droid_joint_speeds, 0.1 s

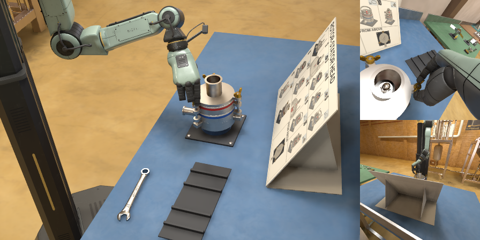R joints 21 -4 110 -33 -94 76, 422 -242 168, 9 3 -100, -18 -98 -5, 9, tips 15 36 148, 22 75 150, 8 52 89, -13 49 79. Torso joints 840. Base. Camera 57 -1491 1110, 19 76 -62, 95 -31 -9

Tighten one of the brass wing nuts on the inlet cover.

[0.11, -0.19, 0.16, 0.17, 0.47, -0.57, 0.89, 0.000, 0.000, 0.000, 0.000, 0.000, 0.000, 0.000, 0.000, 0.000, 0.000, 0.000, 0.000, 0.000, 0.000, 0.000, 0.00]
